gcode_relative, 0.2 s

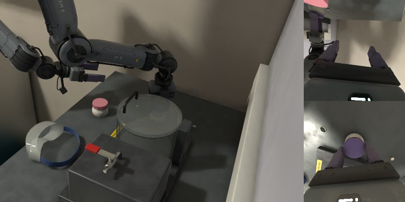R 447 -236 57, 0 0 -100, 93 -36 0, 60. L 289 -7 135, 96 -14 -24, 14 99 0, 85. Base. Camera -136 -922 714, 51 64 -57, 83 -55 12

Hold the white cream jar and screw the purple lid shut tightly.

T1 G91 G1 X0.0 Y0.0 Z0.0 A0.0 B0.0 C0.0 S81.3
